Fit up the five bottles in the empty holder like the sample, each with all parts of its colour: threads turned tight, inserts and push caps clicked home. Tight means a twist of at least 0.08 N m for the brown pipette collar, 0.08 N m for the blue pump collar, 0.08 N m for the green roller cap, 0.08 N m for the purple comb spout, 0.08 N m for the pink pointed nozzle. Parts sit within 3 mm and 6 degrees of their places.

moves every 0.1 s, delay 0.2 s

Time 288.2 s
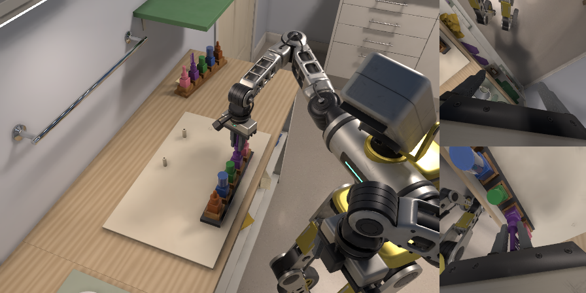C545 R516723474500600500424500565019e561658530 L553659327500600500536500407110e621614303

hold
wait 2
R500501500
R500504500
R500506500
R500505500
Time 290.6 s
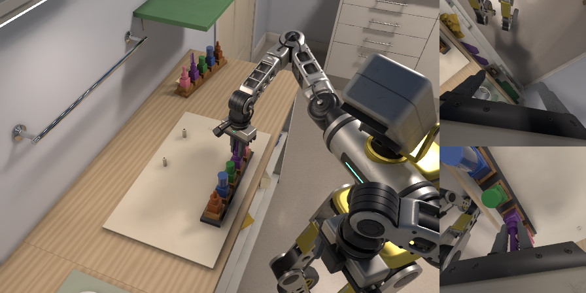C545 R516729474499600500423499564019e559658530 L554659326500600500536500407110e621615303

R501498500
hold
hold
hold
hold
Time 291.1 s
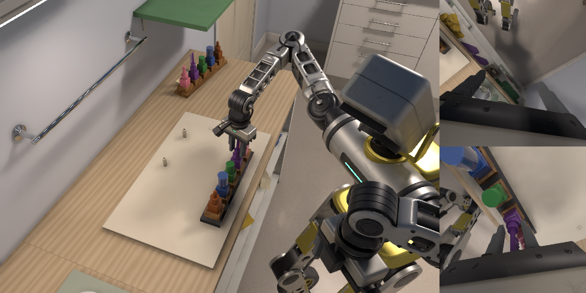C545 R516728474500600500423500564033e560658530 L553659326500600500536500407110e621615303

hold
R500490500
R499478500
R500466500
R500456500500500500540e505502502
R500450500500500500540e500505501
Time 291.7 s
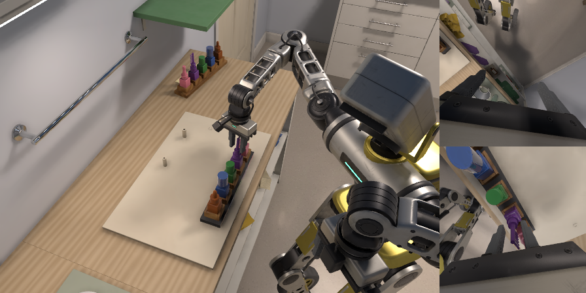C545 R516722474500600500423500564033e561657530 L553659327500600500536500407110e621615303

R500449500500500500540e494506500
R500451500500500499510e486508498
R499455500e479511496
R499466500
R500477500
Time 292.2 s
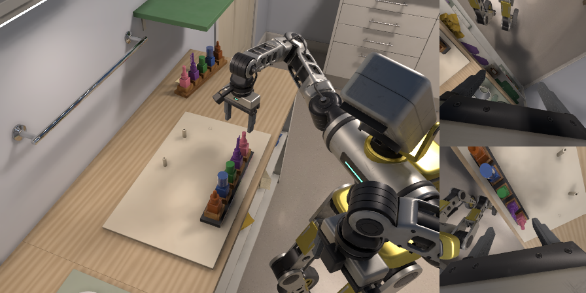C545 R516694474500600500424500564079e559660530 L553659327500600500536500407110e621614303

R500488500
hold
hold
hold
hold
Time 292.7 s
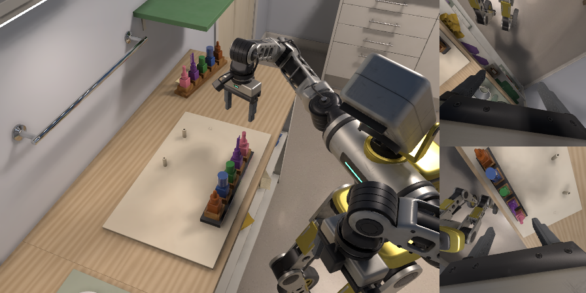C545 R516686474500600500424500564079e552663528 L553659327500600500536500407110e621615303

hold
hold
hold
hold
hold
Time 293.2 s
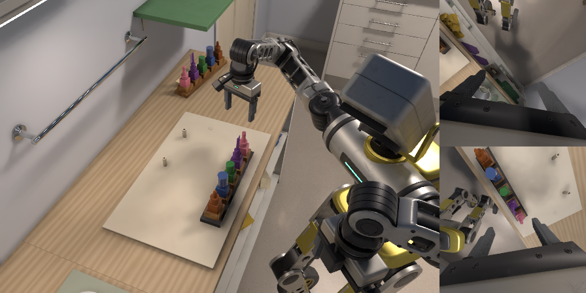C545 R516686474500600500424500564079e552663528 L553659327500600500536500407110e621615303

hold
hold
hold
hold
hold
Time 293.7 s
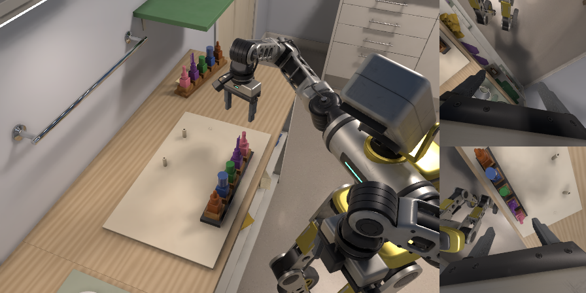C545 R516686474500600500424500564079e552663528 L553659327500600500536500407110e621615303

done
